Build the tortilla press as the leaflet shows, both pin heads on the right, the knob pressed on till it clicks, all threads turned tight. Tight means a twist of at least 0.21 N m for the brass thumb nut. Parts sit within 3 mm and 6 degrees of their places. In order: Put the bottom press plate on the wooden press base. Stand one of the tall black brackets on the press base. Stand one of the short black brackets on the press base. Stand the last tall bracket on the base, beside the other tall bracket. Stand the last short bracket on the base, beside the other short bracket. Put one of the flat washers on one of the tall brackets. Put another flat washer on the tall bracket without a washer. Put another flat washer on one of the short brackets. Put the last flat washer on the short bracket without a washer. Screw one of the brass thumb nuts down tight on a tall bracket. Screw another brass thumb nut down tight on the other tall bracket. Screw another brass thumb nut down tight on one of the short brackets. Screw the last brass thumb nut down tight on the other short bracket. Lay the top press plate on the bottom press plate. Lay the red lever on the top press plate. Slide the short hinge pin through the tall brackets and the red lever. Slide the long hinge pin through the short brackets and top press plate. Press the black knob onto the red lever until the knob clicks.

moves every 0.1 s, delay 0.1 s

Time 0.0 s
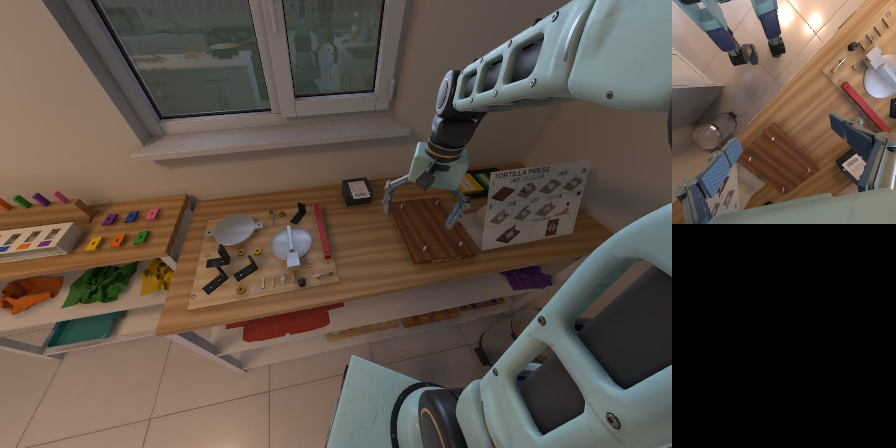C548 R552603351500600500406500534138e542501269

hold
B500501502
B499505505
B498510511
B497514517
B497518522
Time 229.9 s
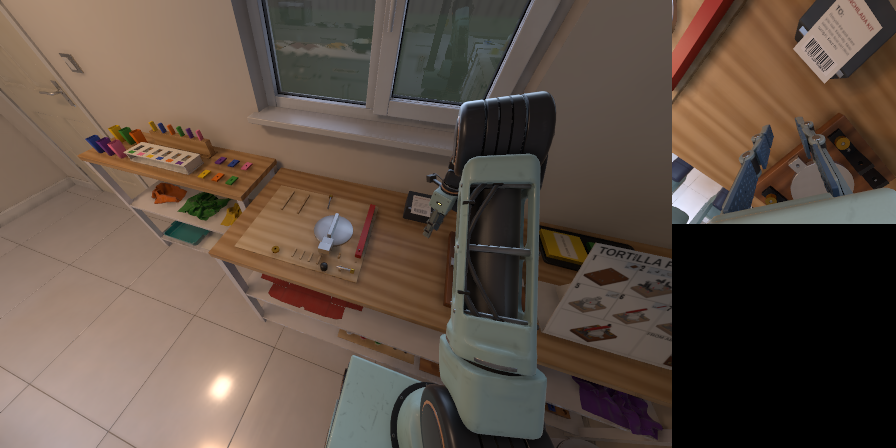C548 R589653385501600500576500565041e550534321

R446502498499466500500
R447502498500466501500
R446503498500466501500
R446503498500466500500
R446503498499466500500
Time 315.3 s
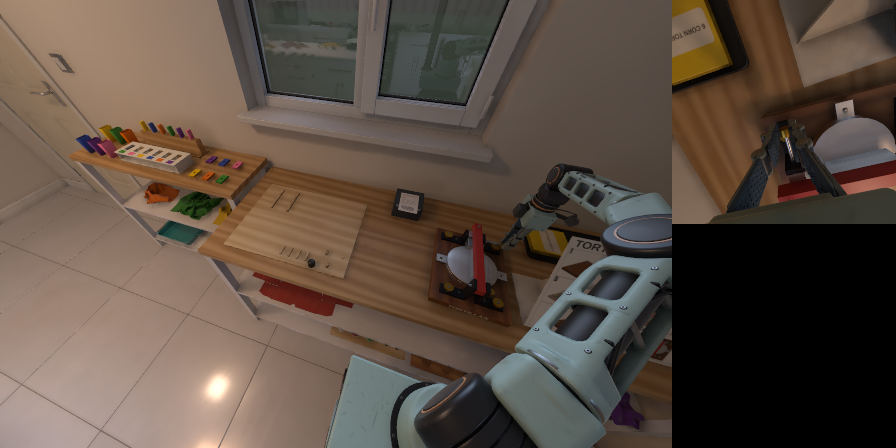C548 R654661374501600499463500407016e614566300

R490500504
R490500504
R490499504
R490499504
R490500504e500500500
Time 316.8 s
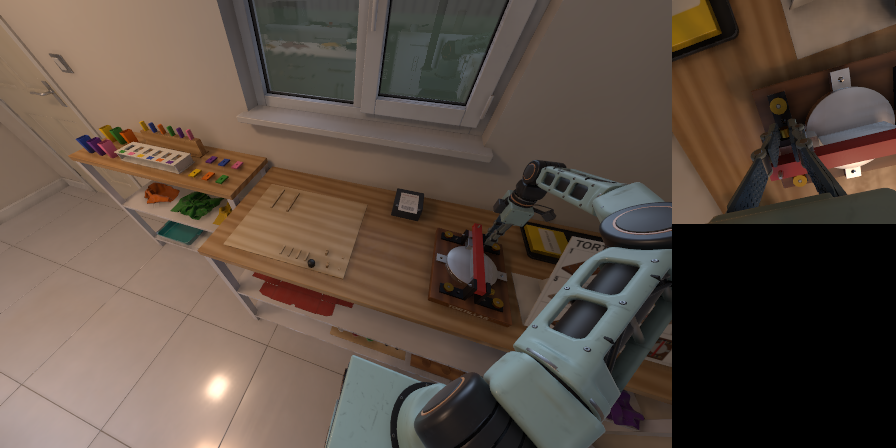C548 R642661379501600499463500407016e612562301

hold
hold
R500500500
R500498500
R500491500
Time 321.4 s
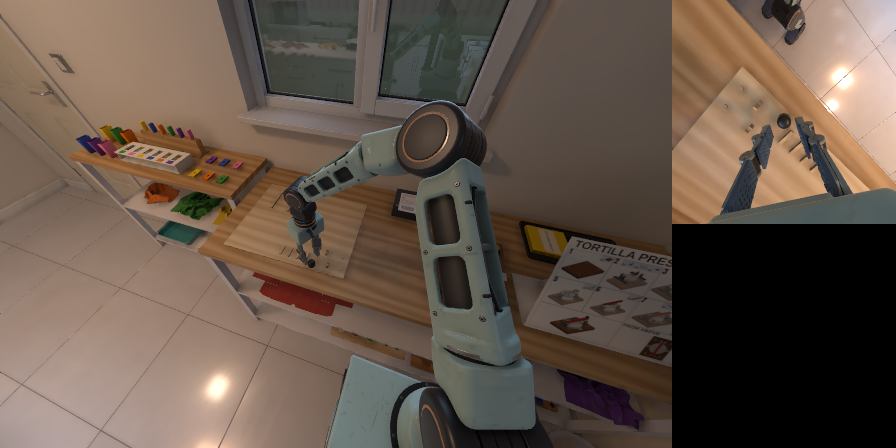C548 R480664365500600500425500434041e536540326

R499515501
R499514500
R500513500
R501513500
R500511500
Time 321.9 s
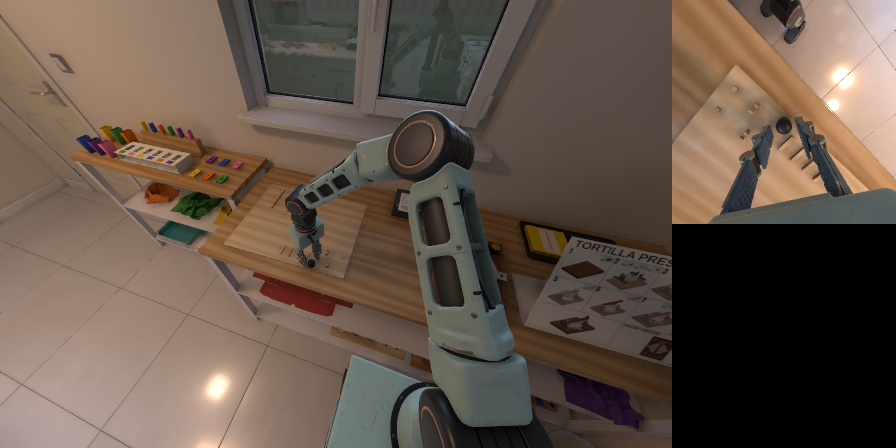C548 R480671365501600499425500434041e535544328

R499507500
R500504500
hold
hold
R500500500500500500460
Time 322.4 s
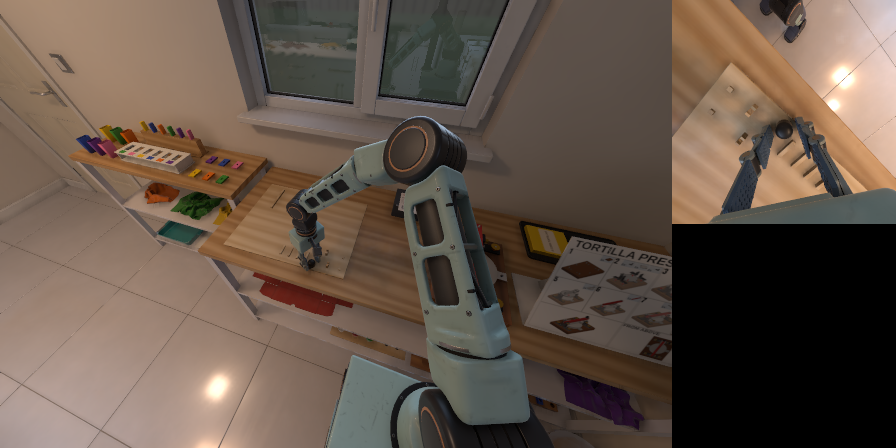C548 R480675365500600500425500434041e534546329

R500500500500500500460
R500500500500500500460
hold
hold
hold
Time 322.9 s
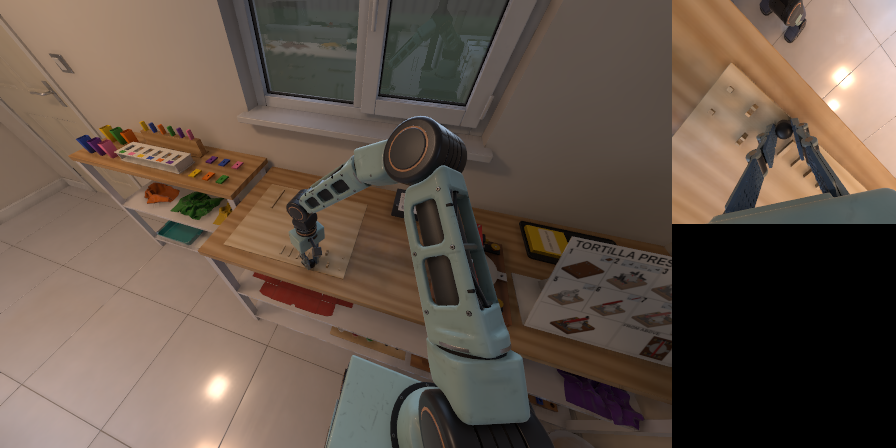C548 R480675365500600500425500434027e534546329

hold
hold
R501491500500501500500
R504482501500502500500
R516476503500505500500
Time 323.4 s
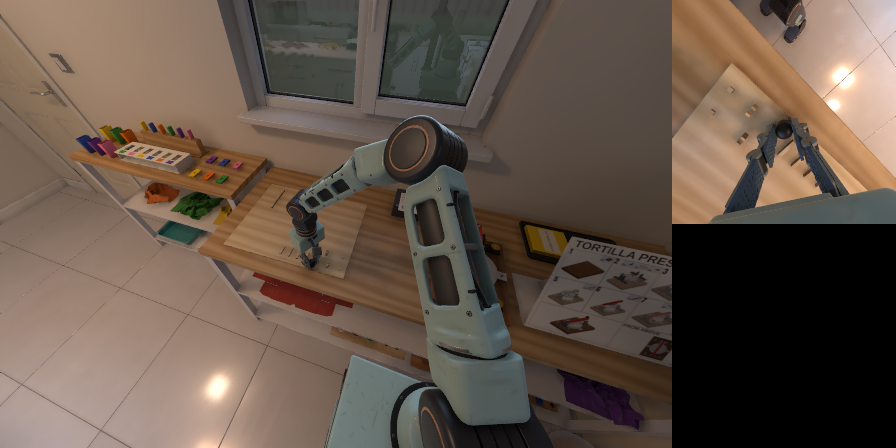C548 R480674365500600500424500435026e534545329

R529473504499507500500
R540473506499509500500
R546477507500510500500e532483486
R549481508500510500500
R551483508499510499500
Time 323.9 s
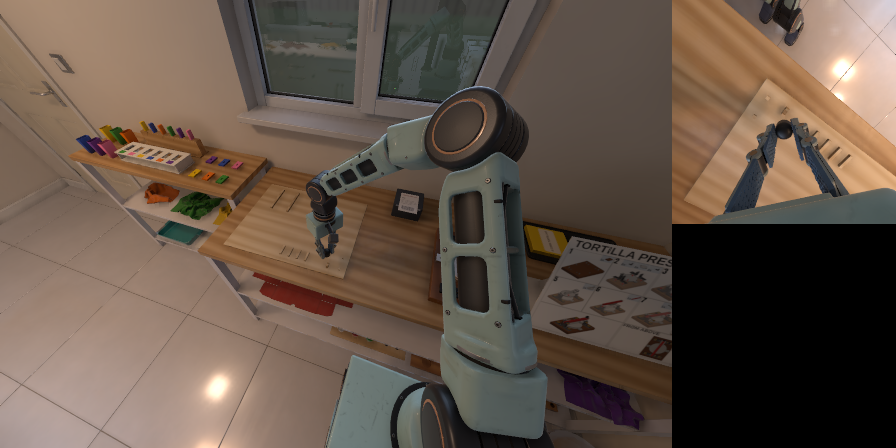C548 R497660368500600500416500446026e547534322

R551485508499511499500
R551487508500511499500
R551487508500510500500
R550487508500510500500
R551488509500510499500
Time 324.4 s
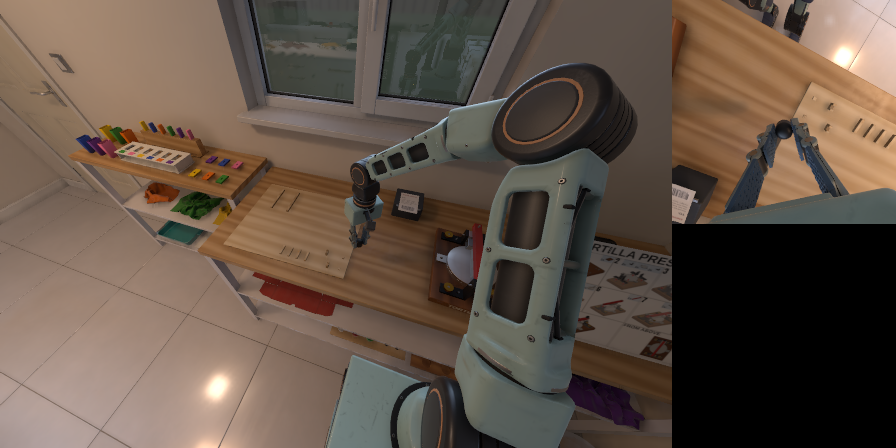C548 R522652371500600499408500462026e561527313

R551488509500510499500e522497488
R551488508500511500500
R552488508500511500500
R552488508500510499500
R551488508500510499500
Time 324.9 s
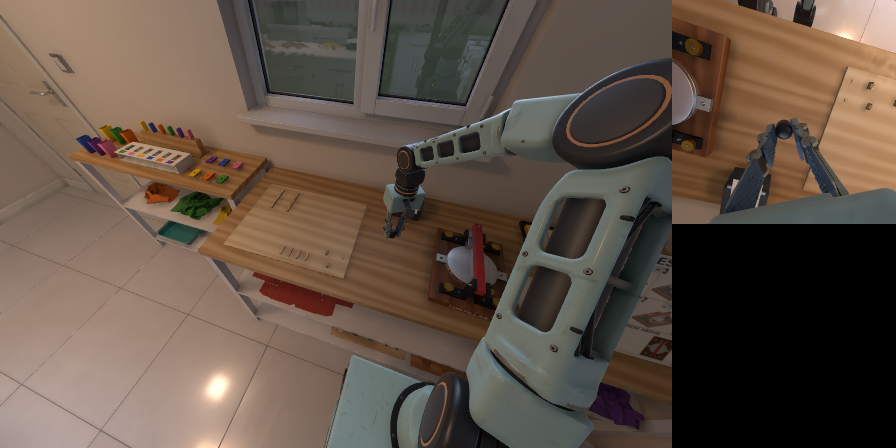C548 R550645375500600499402500481026e573525306

R551488508500510500500
R552488508500510500500
R551489508500510500500
R550488508500511499500e517509498
R552488508500511499500
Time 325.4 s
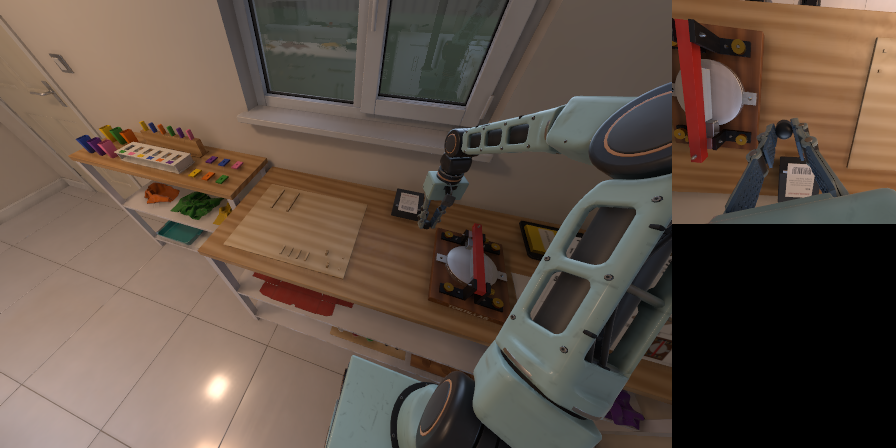C548 R581638380499600499400499502026e581527303

R552489508500510499500
R552489508500510500500
R551490508500510500500
R550492508500510499500
R550493508500510499500
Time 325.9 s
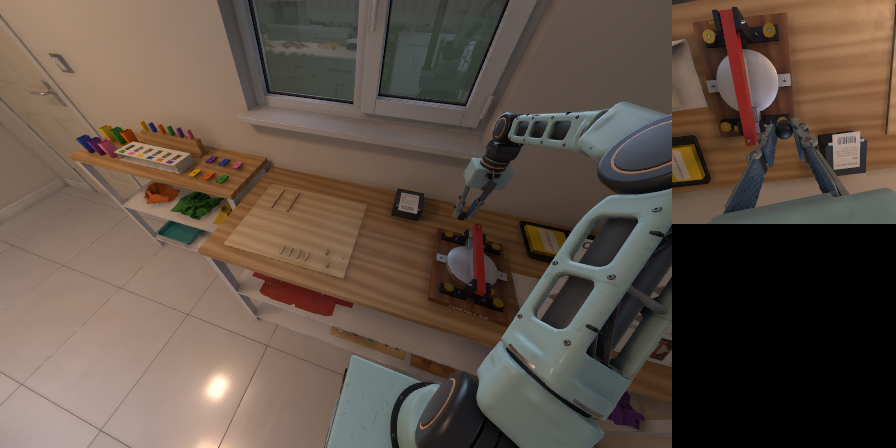C548 R610632384499600499402499522026e590535304

R543497507500509499500
R535501505500507499500
R523506504501505499500
R512511503501503499500
R505511501
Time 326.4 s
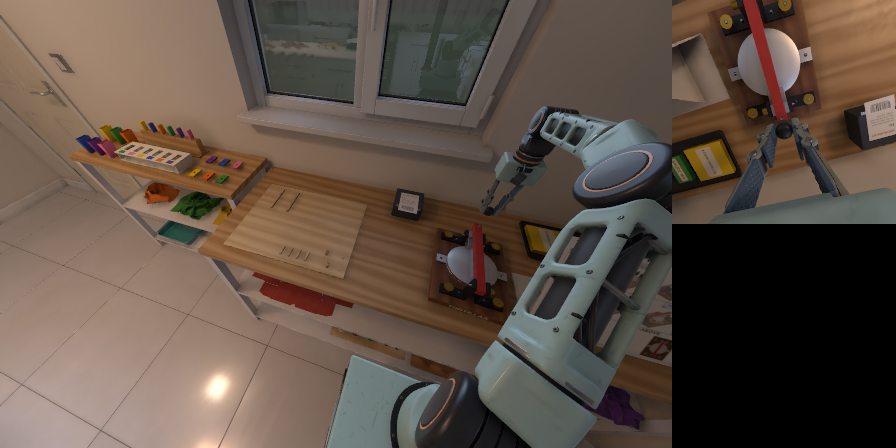C548 R630630387499600499407500535026e596546309

R501509500
R500504500500500500500
hold
R500500500
hold
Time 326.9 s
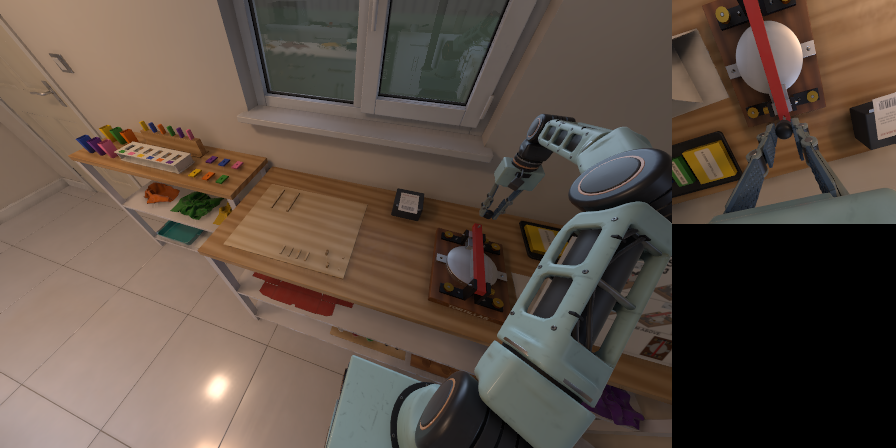C548 R632635387500600499407500537026e596548310

R500500500
hold
R500501500
R500508500
R500516500
R499521500
R499523500
R500519500
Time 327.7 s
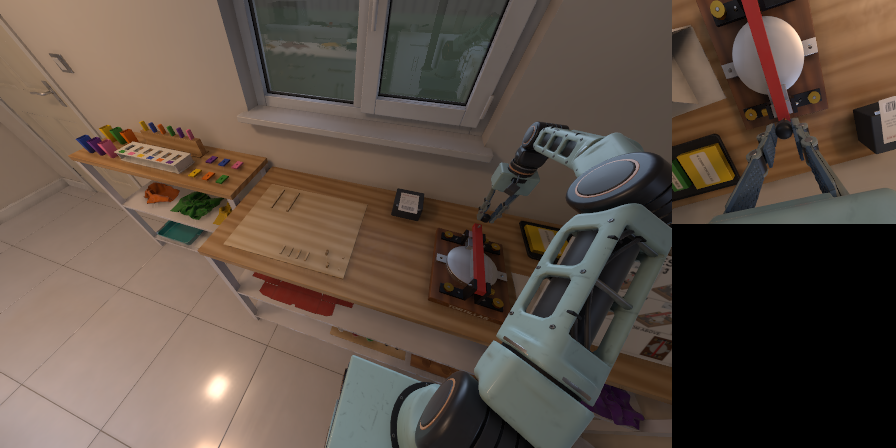C548 R632641387500600499407500537026e597550310

R500514501e505507500
R500510500
R500509500
R500509500
R500509500
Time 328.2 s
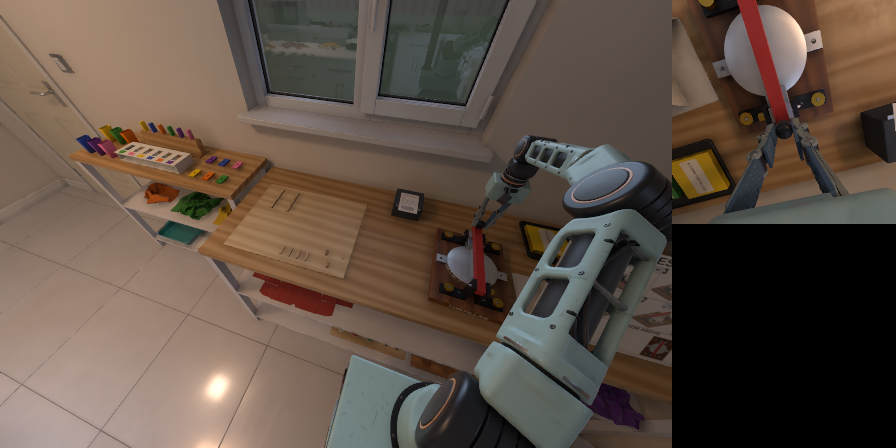C548 R632649387500600499407500537026e599553311

R500510499
R500514499
R501517499
R501518500
R501519500
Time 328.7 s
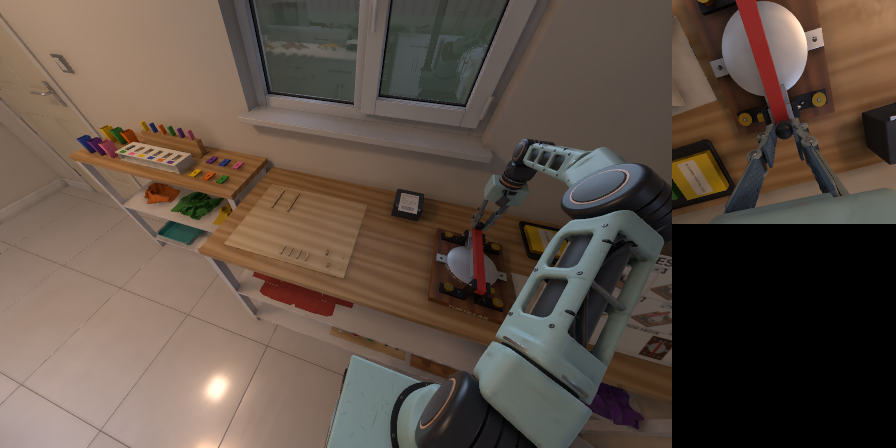C548 R633650388500600500407500537026e600554312

hold
hold
hold
R500512499
R500507499
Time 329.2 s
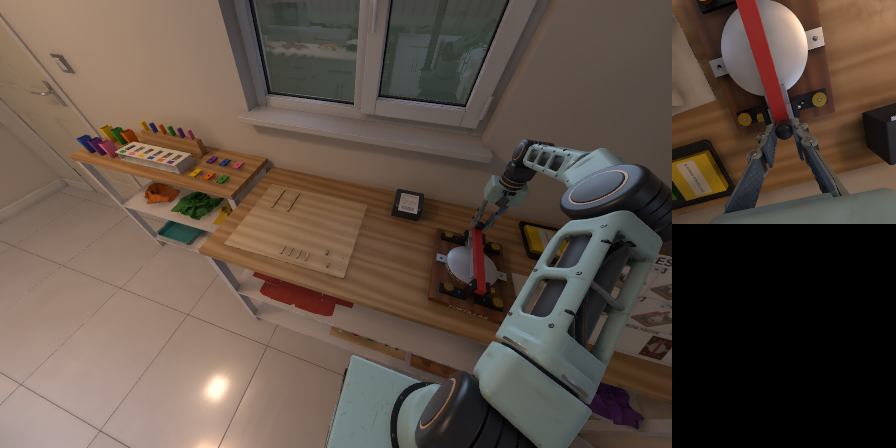C548 R633650388500600500407500537026e600554312

R500501499
R500496499
R500493499
R500492500
hold
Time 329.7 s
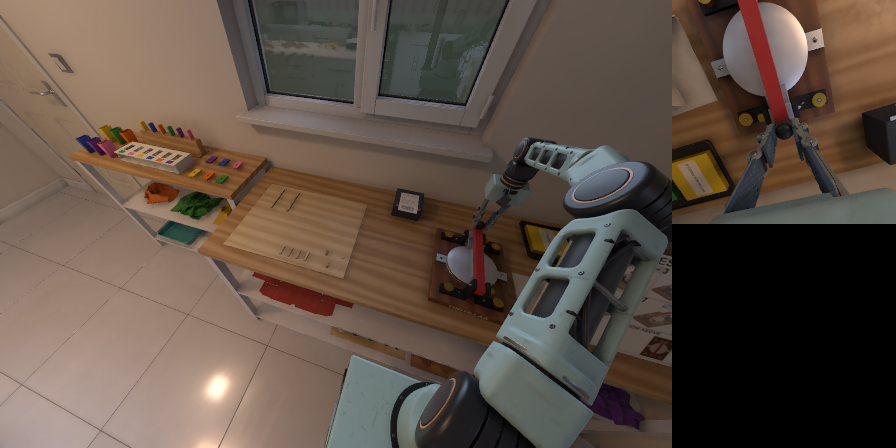C548 R632650387500600499407500537026e599553311

hold
hold
R500501500
R500504500
R500505500
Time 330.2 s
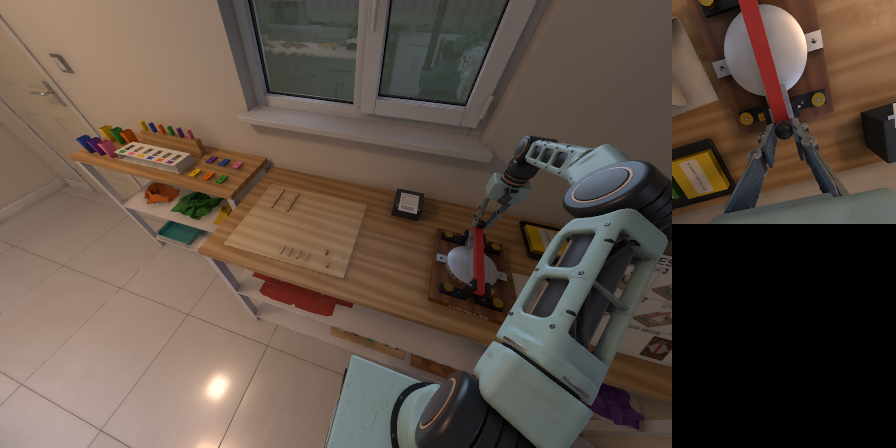C548 R632648387500600499407500537026e599553311

R500504500
hold
hold
hold
R500500500500500500512
hold
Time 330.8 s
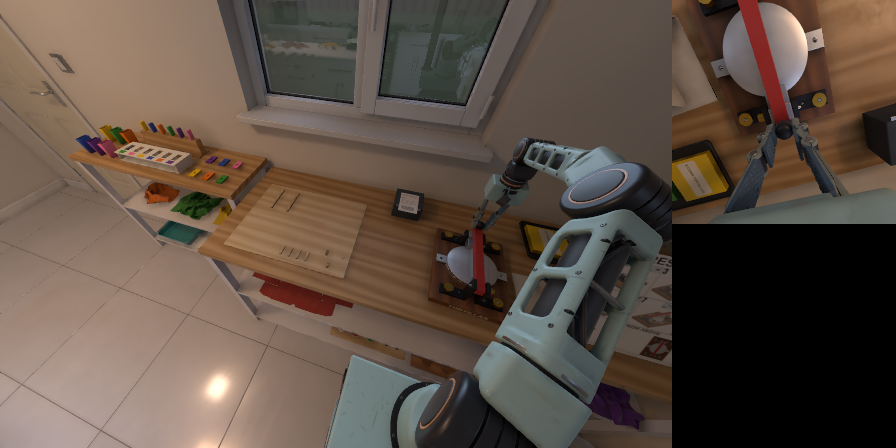C548 R632650387500600499407500537026e599554311

hold
hold
R500496500
R500488500
R499478496
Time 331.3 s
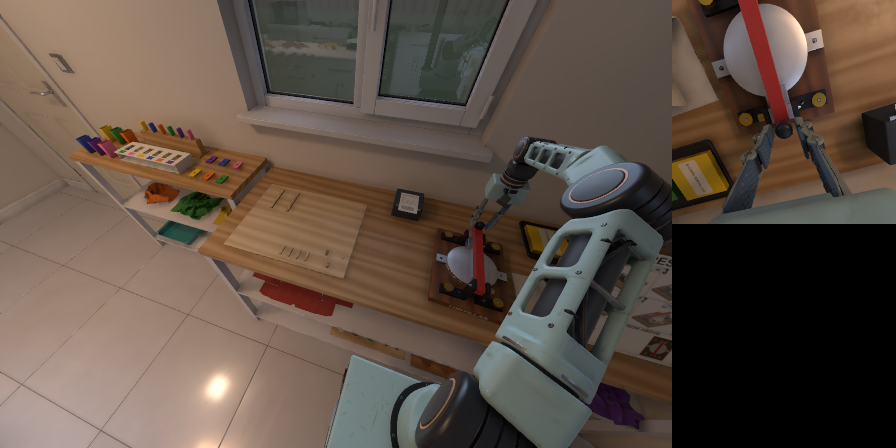C548 R632649387500600499407500537038e599554311

R496469489
R491464479500500500540
R487464469500500500540
R485468462500500500540
R483470459500500501540e490459461
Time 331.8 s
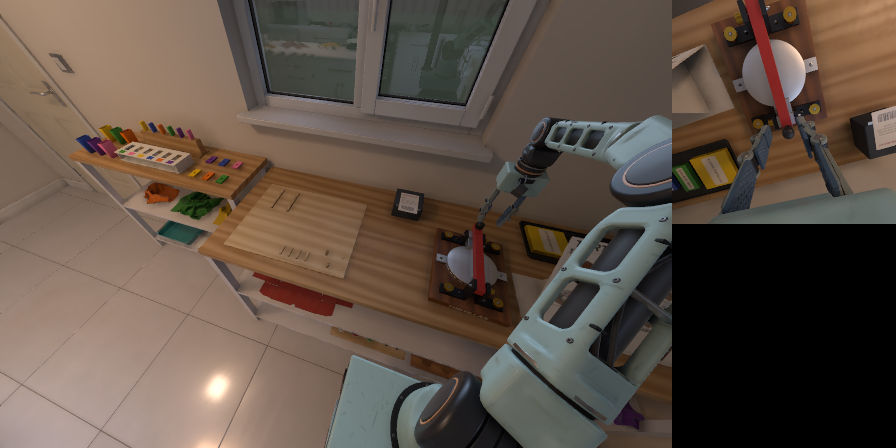C548 R628631377500600500407501537050e596538302

R483471459500500501540e487463462
R484474461499500500529e483468466
R486478466
R488484472
R491491479
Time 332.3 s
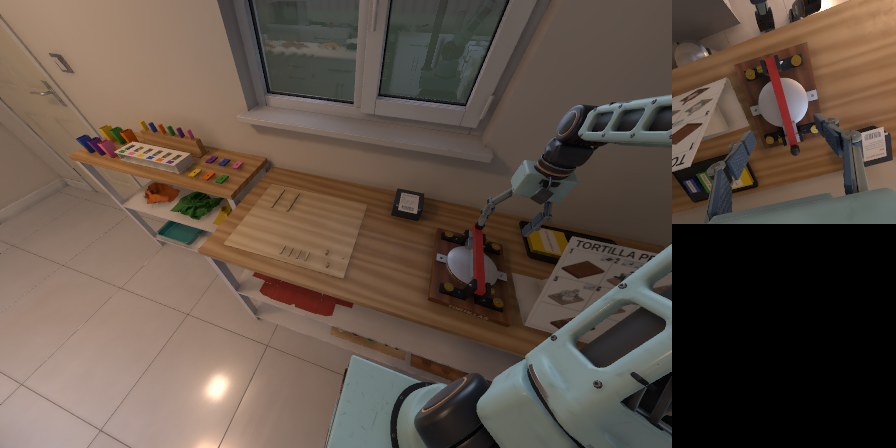C548 R619617356501600500407501537099e587518282

R495498487
R498501494
R499501498
hold
hold
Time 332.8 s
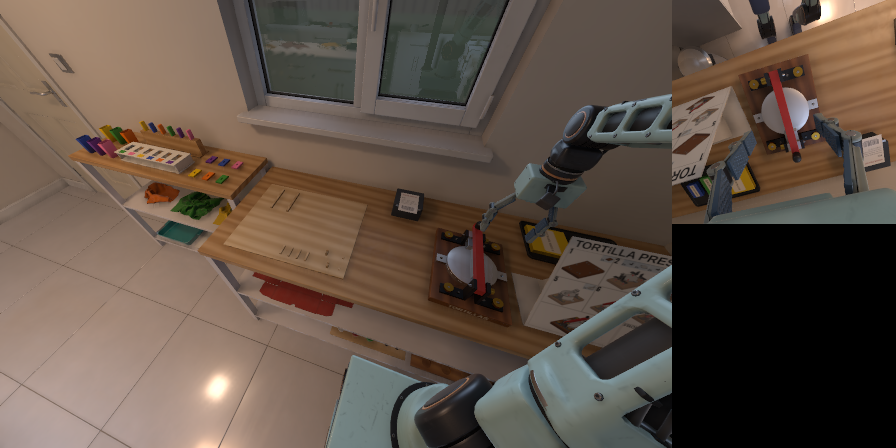C548 R617616351500600500407500537099e583514277

hold
hold
hold
hold
hold
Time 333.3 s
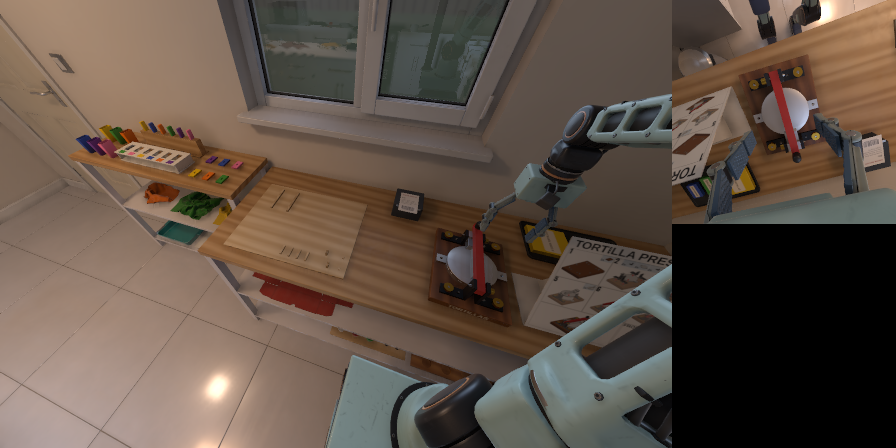C548 R617616351500600499407500537099e583514277

hold
hold
hold
hold
hold
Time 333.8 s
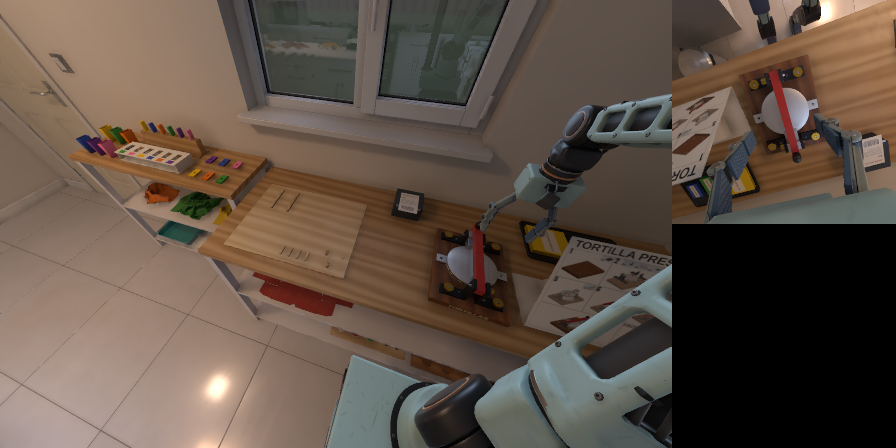C548 R617616351500600499407500537099e583514277

done
